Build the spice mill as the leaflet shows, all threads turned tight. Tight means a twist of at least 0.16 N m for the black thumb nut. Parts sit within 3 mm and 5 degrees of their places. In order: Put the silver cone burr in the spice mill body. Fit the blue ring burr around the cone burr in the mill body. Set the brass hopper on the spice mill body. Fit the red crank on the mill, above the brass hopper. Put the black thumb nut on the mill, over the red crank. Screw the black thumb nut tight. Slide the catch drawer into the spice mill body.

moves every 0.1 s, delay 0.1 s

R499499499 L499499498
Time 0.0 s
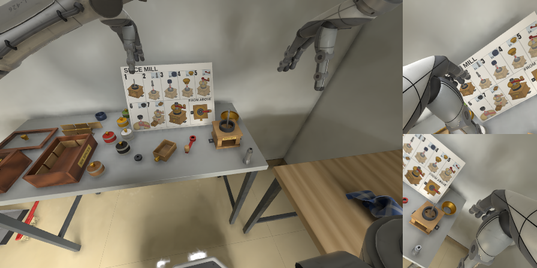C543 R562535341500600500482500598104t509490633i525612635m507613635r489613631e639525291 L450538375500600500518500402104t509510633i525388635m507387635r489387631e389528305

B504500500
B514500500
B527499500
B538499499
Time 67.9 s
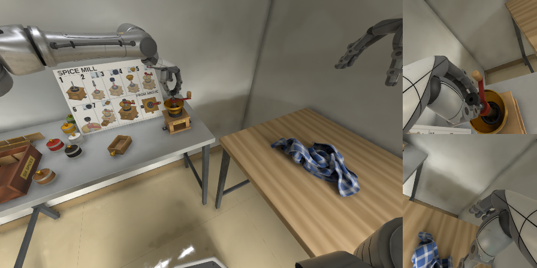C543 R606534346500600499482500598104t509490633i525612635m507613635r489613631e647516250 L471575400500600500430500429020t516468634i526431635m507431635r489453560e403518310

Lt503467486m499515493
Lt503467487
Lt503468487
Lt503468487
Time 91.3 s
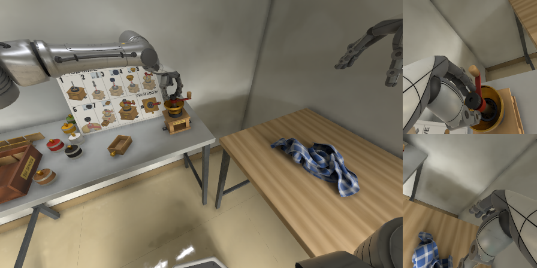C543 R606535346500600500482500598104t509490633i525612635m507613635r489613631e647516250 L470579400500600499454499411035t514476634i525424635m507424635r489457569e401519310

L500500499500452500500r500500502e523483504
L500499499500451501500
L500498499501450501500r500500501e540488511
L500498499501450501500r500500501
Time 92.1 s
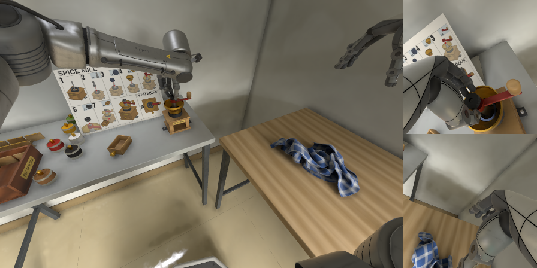C543 R606535346500600499482501598104t509490633i525612635m507613635r489613631e646516250 L470579400501600500574499433035t514475634i525424635m507424635r489457571e431512316

L500499498500481501500t501491500i500509500m500509500
L499499498t500498500i500501500m500501500
L498499498500501500500t501487497i499504499m500504498r500500498
L499499498500510500500t503472490i498510496m499511495r500500497
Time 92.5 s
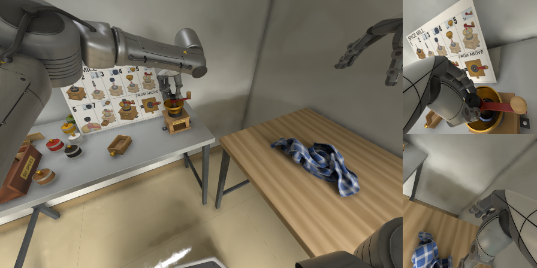C543 R606534346500600499482500598104t509490633i525612635m507613635r489613631e646516250 L470579400500600500587500451025t515470634i525429635m507429635r489457571e436514317

L499499499500521501500t504463484i498517494m499516493r500500497
L498499499500533500500t504465485m499516493r500500497e469493493
L498499499500543500500t504464484i498519493m499518492r500500497
L498499499500548499500t504464484r500500497
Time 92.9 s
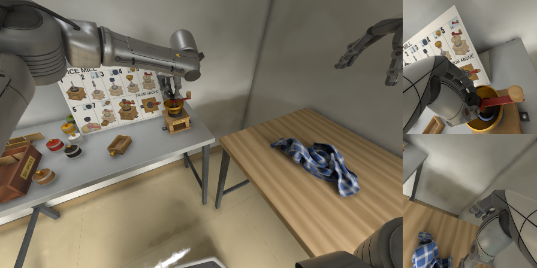C543 R606534346500600500482500598104t509490633i525612635m507613635r489613631e646516250 L470579400500600500565500424021t516467633i526430635m506430634r489457567e423511314

L498499500500549499500t504464484r500500497e455506489
L498499500500550499500t504464484m501517493r500499497
L499499499500550499500t504463483m501516493r500499497
L499499499501550499500t503463483e473514494
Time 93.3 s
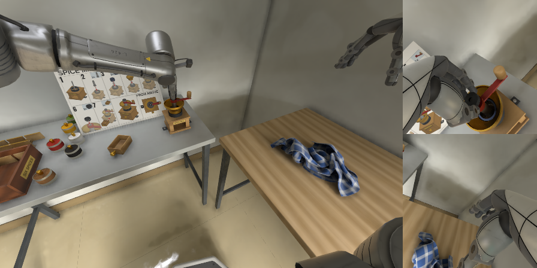C543 R606534346500600500482500598104t509490633i525612635m507613635r489613631e647516251 L470579400499600499499499400020t516467634i526431635m506431634r489456563e406514310

L499499499501549499500t503463484r500499498
L499498500501548499500t503464484
L499499500500547499500t503464484r500499499
L500499500500546499500t503463484r499498499
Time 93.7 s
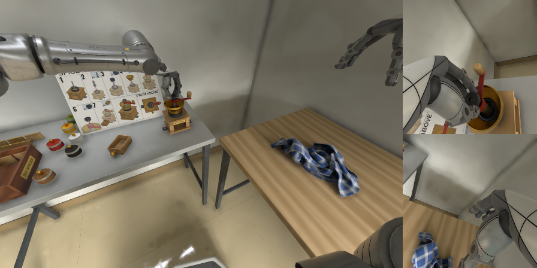C543 R606534346500600500482500598104t509490633i525612635m507613635r489613631e647516250 L470579400499600500428499431020t516468634i526431635m506431634r489455561e401524311

L500499499500542499500t501477492i498511497m500510496r500499500
L500499499500531499500t500496499i500502499m500502499r500501500
L500499499500519500500t500501500i500499500m500499500
L500499498500509500500
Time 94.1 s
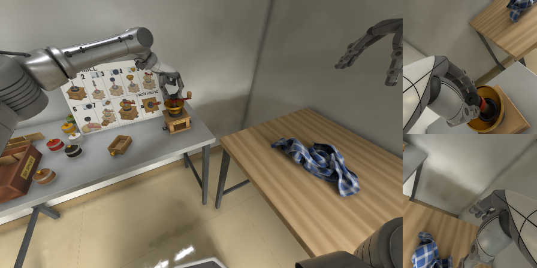C543 R606535346500600499482500598104t509490633i525612635m507613635r489613631e647516250 L470579400500600501404500471024t515470634i527430635m506430634r489455561e408533316

L500499498499503500500t500499500i500499500m500499500
Lt500499500i500499500m500499500
Lt500502499i500496500m500496500
Lt499505499i499495500m500494500r500501505
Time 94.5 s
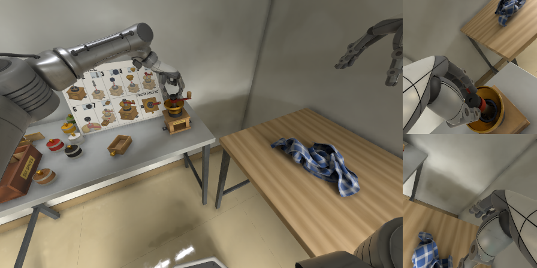C543 R606534346500600500482500598104t509490633i525612635m507613635r489613631e647516250 L471579400500600500404500474027t515472634i527428635m506428635r489455560e409534317

Lr500501506
L498499499500497500500m500498501r500501506
L498499498500491500500t500500501i500500501r500501506e494495497
L499499498500481500500t500499501i500500501
